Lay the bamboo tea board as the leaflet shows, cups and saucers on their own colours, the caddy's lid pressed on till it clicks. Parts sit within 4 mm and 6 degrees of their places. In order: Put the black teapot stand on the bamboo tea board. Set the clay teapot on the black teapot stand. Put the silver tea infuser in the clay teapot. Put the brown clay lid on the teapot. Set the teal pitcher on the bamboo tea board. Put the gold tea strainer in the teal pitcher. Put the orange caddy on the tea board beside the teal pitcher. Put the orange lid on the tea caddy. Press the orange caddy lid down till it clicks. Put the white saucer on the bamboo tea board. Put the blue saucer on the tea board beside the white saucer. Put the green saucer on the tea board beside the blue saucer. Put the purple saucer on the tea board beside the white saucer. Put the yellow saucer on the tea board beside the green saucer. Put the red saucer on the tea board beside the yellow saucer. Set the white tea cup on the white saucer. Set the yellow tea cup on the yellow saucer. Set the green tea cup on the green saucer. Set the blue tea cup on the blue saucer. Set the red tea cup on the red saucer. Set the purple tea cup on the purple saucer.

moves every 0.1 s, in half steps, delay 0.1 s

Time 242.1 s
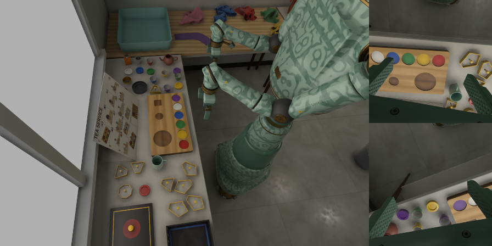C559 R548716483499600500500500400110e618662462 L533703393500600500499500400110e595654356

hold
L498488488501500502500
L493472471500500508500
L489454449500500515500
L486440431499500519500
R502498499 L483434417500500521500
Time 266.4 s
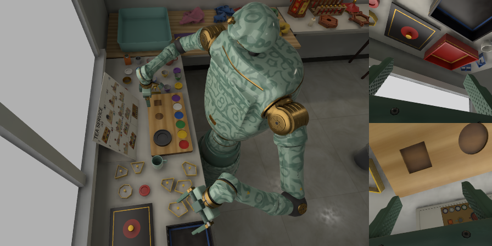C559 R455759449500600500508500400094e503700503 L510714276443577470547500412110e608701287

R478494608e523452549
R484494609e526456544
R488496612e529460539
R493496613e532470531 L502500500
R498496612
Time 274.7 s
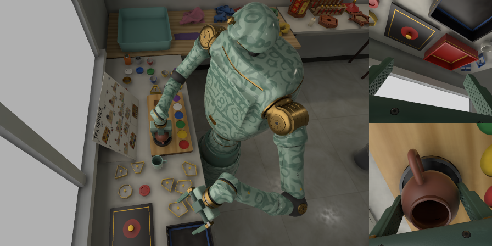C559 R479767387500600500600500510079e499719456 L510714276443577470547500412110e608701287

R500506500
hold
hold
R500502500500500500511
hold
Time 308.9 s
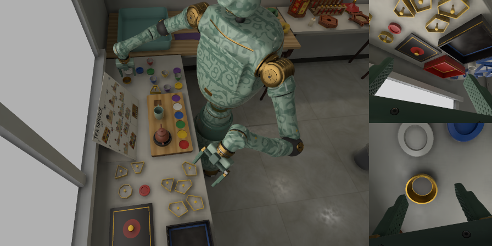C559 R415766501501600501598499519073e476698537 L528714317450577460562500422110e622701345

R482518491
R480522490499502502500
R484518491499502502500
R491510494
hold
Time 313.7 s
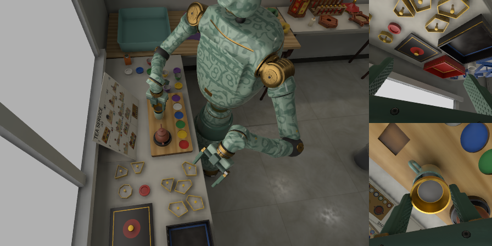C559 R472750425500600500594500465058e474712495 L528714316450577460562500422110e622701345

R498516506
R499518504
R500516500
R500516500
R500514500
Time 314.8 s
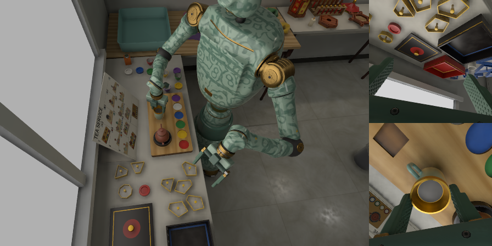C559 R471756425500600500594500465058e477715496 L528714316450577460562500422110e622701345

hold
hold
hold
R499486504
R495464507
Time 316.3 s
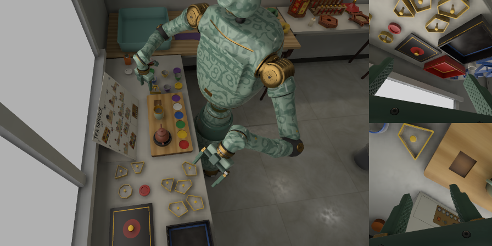C559 R448749467500600500577500436059e475699535 L528714316450577460562500422110e622701345

R444504601500524500500e519456566
R444506602500522500500e520460558
R444506602502522501500e519464549
R446508601502524501500e519470538
R446508601502524501500e520478532
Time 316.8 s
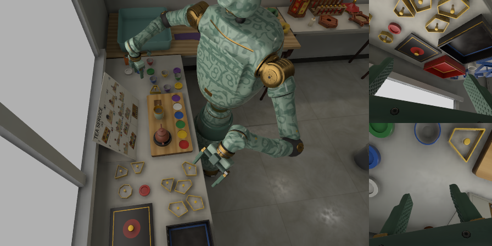C559 R433751494500600500561499421059e480689549 L528714316450577460562500422110e622701345

R446510601502524501500e517486522
R444512601502524501500e512494513
R444512602502524501500e508496507
R446512601502524501500e502500501
R446512601502522501500e494502493
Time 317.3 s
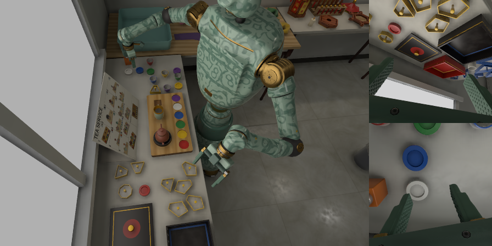C559 R420754518500600500544500410059e483687552 L528714316450577460562500422110e622701345

R447516599500522500500
R446518597500522500500
R454516583502520501500
R466516564502516501500
R481512537502510501500
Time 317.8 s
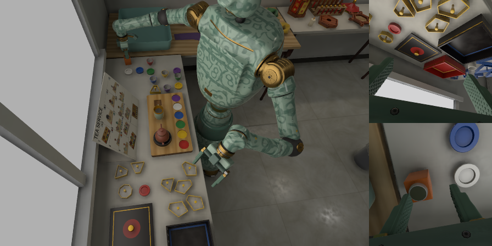C559 R406758544501600499525499403059e476688547 L528714316450577460562500422110e622701345

R492506514
R497502501
hold
hold
R503522499500496500500
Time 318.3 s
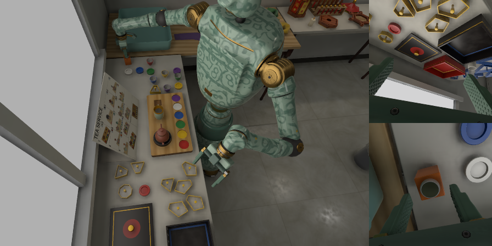C559 R405759546500600500523500403059e475688545 L528714316450577460562500422110e622701345

R502544501502492501500
R500552500
R500546500
R502536501
R502526501
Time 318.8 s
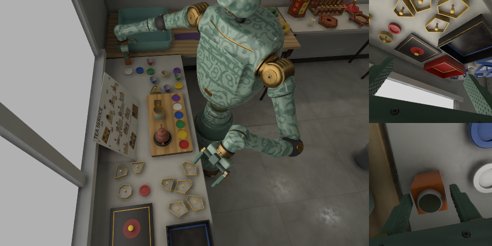C559 R405769546500600501527500404059e474692540 L528714316450577460562500422110e622701345

R500514500
R500508500
hold
hold
R500498500500500500477
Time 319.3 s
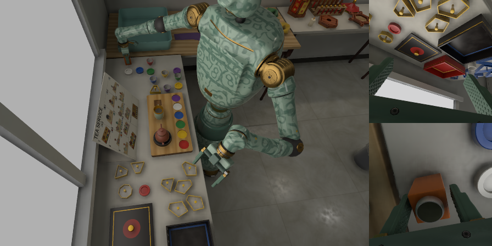C559 R405772546500600501527501404059e473694538 L528714316450577460562500422110e622701345

hold
hold
hold
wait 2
R505480493499496502500
R511460483499492502500
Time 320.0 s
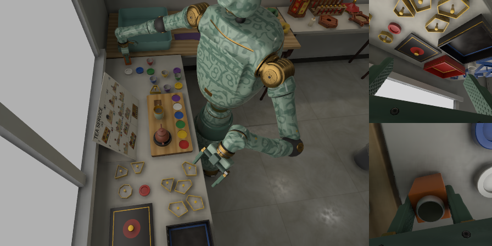C559 R405771546500600501528501404044e474693539 L528714316450577460562500422110e622701345

R528454457500480500500
R544460434499470497500
R554472418499464497500
R557480413498462499500e533498526
R558484414498462499500e527502518
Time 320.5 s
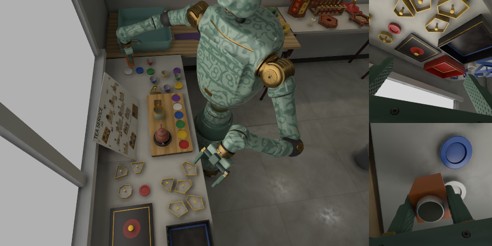C559 R414763531499600501548501413044e482690549 L528714316450577460562500422110e622701345

R558486414498462499500
R557488413498462499500
R557488413498462499500
R557490413501462498500
R557490413501462498500e494512489
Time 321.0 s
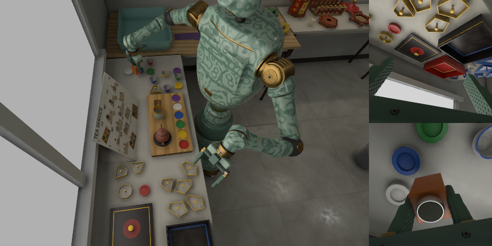C559 R429760509499600500575501434044e486690552 L528714316450577460562500422110e622701345

R557492413498462499500e493518484
R557492413498462499500e491520479
R556492415498462499500e487522473
R556494415498462499500e488530465
R557498413498462499500e489536459
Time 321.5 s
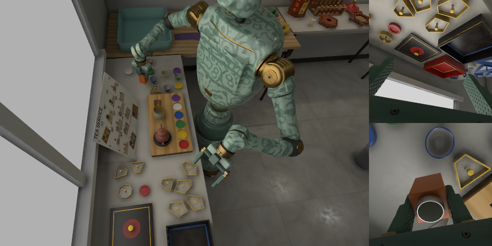C559 R446758484500600500594500467044e483696546 L528714316450577460562500422110e622701345

R556498415500464500500e489538452
R556498415500464500500e489540446
R556498415500462500500e492540441
R555500417498464499500e495542438
R553502422498466499500e498538436
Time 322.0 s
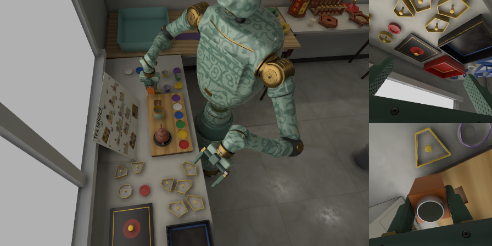C559 R459758464499600500600501497044e481705534 L528714316450577460562500422110e622701345

R543504435501472498500e501532444
R531504454500480500500
R518504477500490500500
hold
hold
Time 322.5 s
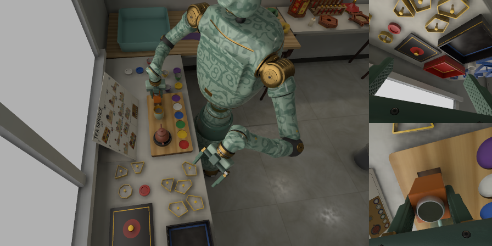C559 R467759451499600500599500516044e481712522 L528714316450577460562500422110e622701345

R500498500498500499500
R500498500
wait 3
R499500502
hold
R501500503
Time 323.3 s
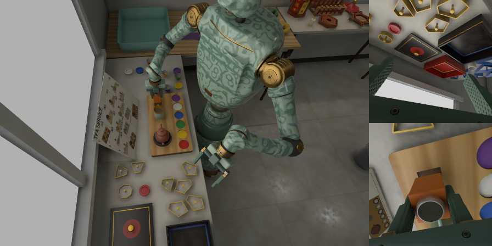C559 R467759451500600499599500516044e481712522 L528714316450577460562500422110e622701345

R502500501
hold
hold
R500512500
R500526500
R502532501
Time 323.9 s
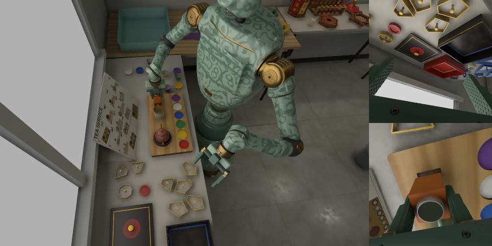C559 R467761451500600500599500516044e482712522 L528714316450577460562500422110e622701345

R503530499
R502524501502498501500
R500516500
R500510500500500500500
R500506500
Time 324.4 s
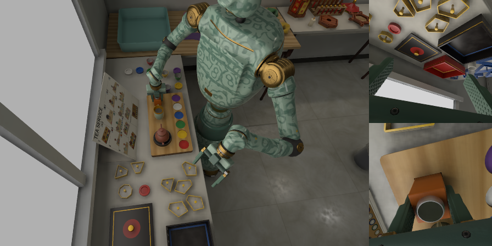C559 R467767451500600500599500517044e485714521 L528714316450577460562500422110e622701345

R500504500
hold
hold
R500500500
hold
hold
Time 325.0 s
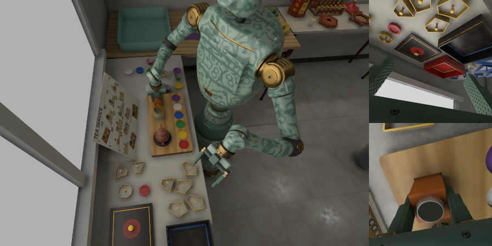C559 R467768451500600500599500516044e485714521 L528714316450577460562500422110e622701345

hold
R500500500500500500511
hold
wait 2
R500498500
R500478500
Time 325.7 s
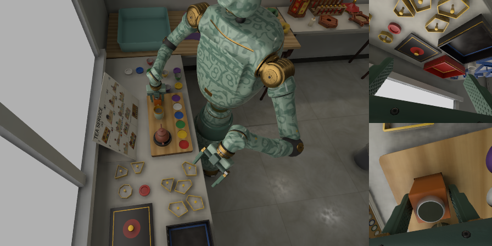C559 R467768451500600500599500516055e485714521 L528714316450577460562500422110e622701345

R499452502
R493436506498504499500
R485432511496510499500
R468448520490520498500
R452474528486530498500e503478542
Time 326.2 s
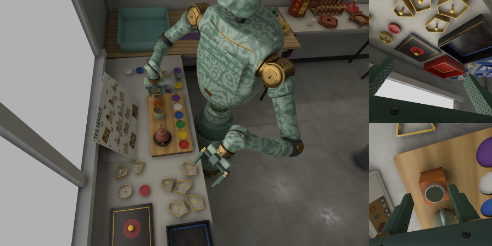C559 R465754452500600498599500511055e479710524 L528714316450577460562500422110e622701345

R442492533483534500500e516486545
R439500534482536501500e521490543
R439508534483536504500
R439516534483536504500
R437520533483536504500
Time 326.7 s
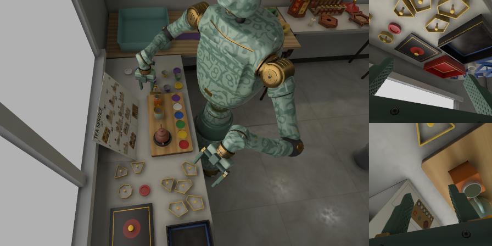C559 R448754462496598481597500476055e484705536 L528714316450577460562500422110e622701345

R437522533484536507500
R435524532484536509500e534514507
R435526532485536509500e534520501
R435526532485536509500
R434528530485536509500
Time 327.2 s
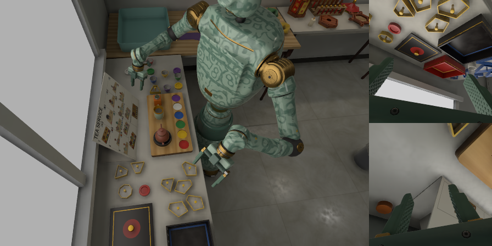C559 R432760469483594472586500449055e490707538 L528714316450577460562500422110e622701345

R433528527487536512500
R433528527488536514500
R432528520488536514500
R431530515488536513500
R438530503490532513500
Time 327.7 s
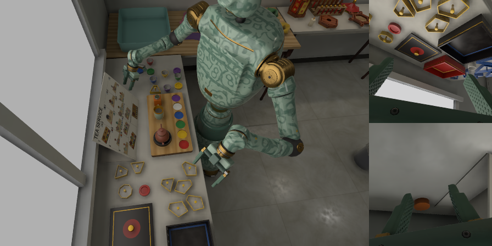C559 R414767476464588469565500424055e494713534 L528714316450577460562500422110e622701345

R449528492493528512500
R470518488497518507500
hold
hold
hold
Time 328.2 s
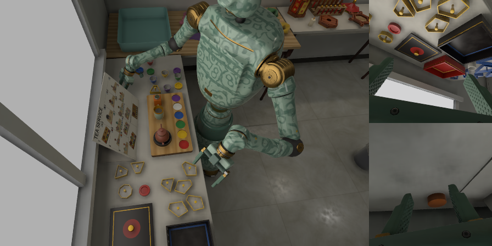C559 R405772475453584473551500414055e494717526 L528714316450577460562500422110e622701345

hold
hold
hold
R501498498
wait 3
R473510482
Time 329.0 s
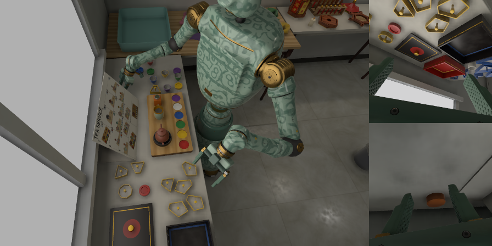C559 R405772475453584472551500414055e494717525 L528714316450577460562500422110e622701345

R447522466
R440522461499500502500
R448518468
R460512475500500500500
R471508482
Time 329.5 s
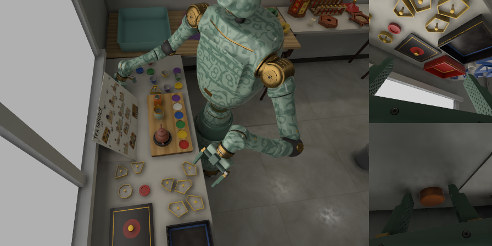C559 R392777467453584472551500414055e482716512 L528714316450577460562500422110e622701345

R479506487
R486504492
hold
hold
hold
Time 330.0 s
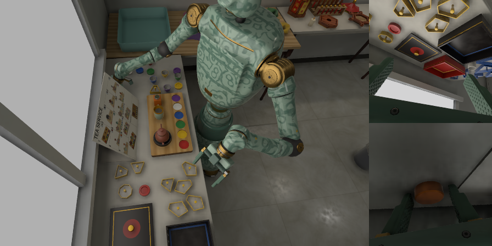C559 R389778465453584472551500414055e479715509 L528714316450577460562500422110e622701345

R500500500500500500460
R500500500500500500460
R500500500500500500460
R502500501500500500490
R502500501500500500490
R500500500500500500490
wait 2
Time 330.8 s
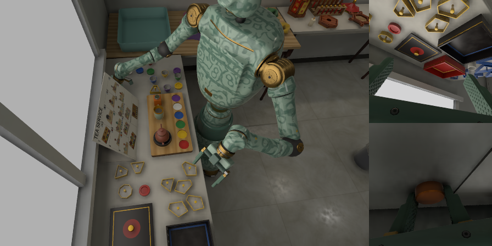C559 R389778465453584472551500414041e479715508 L528714316450577460562500422110e622701345

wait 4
R501500503
hold
hold
hold
R503494503
R509490506
R517486511
R527486518
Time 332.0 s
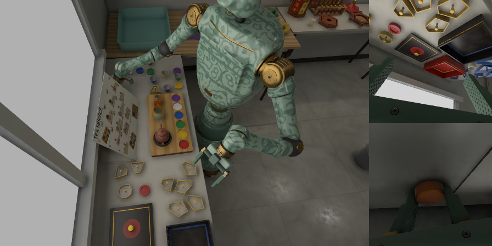C559 R390777466453584472551500414041e480715510 L528714316450577460562500422110e622701345

R540486525
R547486528e546512542
R550484531
R549482528
R548478519500492500500
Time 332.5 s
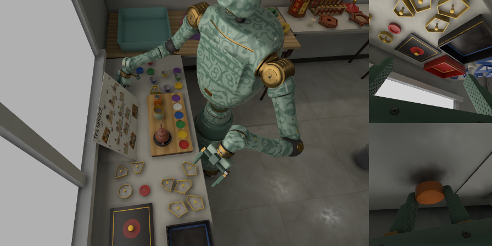C559 R401773473453584472551500414041e490717520 L528714316450577460562500422110e622701345

R553472508500484500500
R566466501500474500500
R584462495500466500500
R592460490500464500500
R592460485498464499500
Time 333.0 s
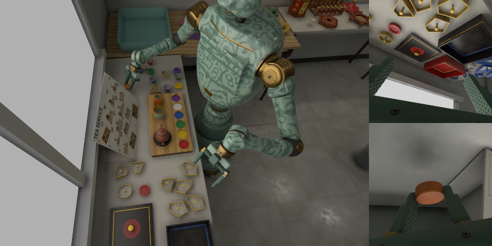C559 R419765474459584464567501426041e499714535 L528714316450577460562500422110e622701345

R591464478498462499500
R591466472501462498500e521474539
R590466465501462498500
R588468458498462499500
R585472454498462499500
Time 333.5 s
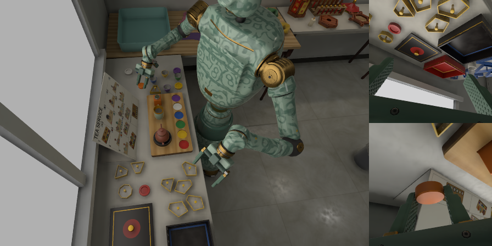C559 R446754466475584451589501455041e506706548 L528714316450577460562500422110e622701345

R583478449501464498500
R576490444501464498500e489506491
R571500442498466499500
R557506450498472499500
R538508464500480500500
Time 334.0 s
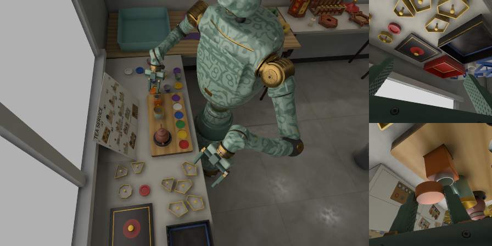C559 R465752452491584446599500484041e504707546 L528714316450577460562500422110e622701345

R520506482500488500500
R507502494
hold
hold
R502508501504500500500
R503514499507500499500
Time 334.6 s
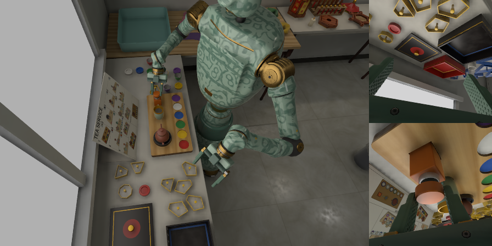C559 R467753450494584446599500489041e503708545 L528714316450577460562500422110e622701345

R503518499505500498500
R500516500503500499500
R500514500
R502512501
hold
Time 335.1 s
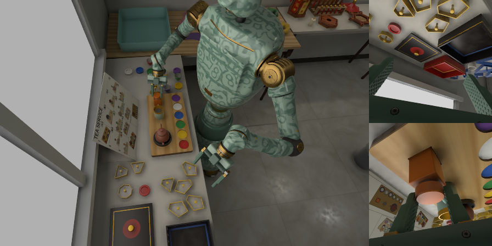C559 R468756450494585448599500489041e502709543 L528714316450577460562500422110e622701345

R500510500
hold
hold
hold
R501498503
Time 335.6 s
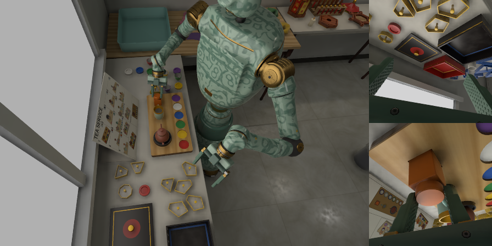C559 R468758450495586449599500489041e503710543 L528714316450577460562500422110e622701345

hold
R501500503
R500502500
hold
hold
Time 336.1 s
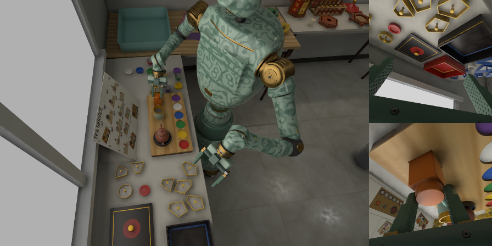C559 R468758450495586449599500489041e503709543 L528714316450577460562500422110e622701345

hold
R501500503
hold
R501502503
hold
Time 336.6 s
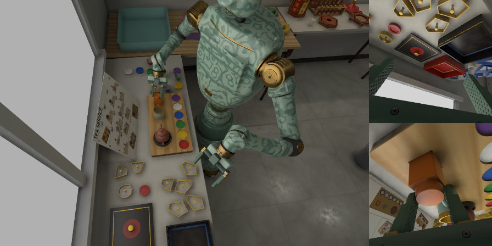C559 R468758450495586449599500489041e503709543 L528714316450577460562500422110e622701345

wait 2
R501502503
hold
R502504501
R500504500
hold
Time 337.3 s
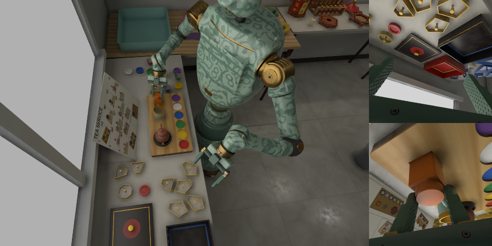C559 R468758450495586449599500489041e503709544 L528714316450577460562500422110e622701345

hold
hold
R501504503
hold
hold
R502506501
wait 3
R501504498507500499500
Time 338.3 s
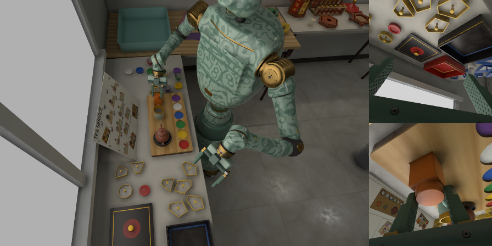C559 R468758451494586449599500489041e503709544 L528714316450577460562500422110e622701345

R501504496512500498500
R500504494513500499500
R500502494513500499500
R500502496512500498500
R499500497509500499500
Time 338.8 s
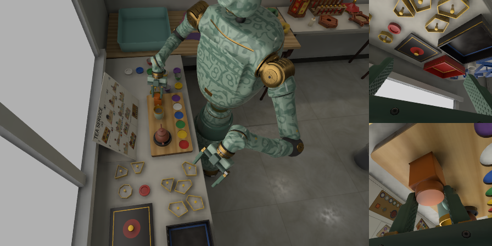C559 R468758449495590458599500489041e498711539 L528714316450577460562500422110e622701345

hold
hold
hold
R501506498e509508495
R501512498
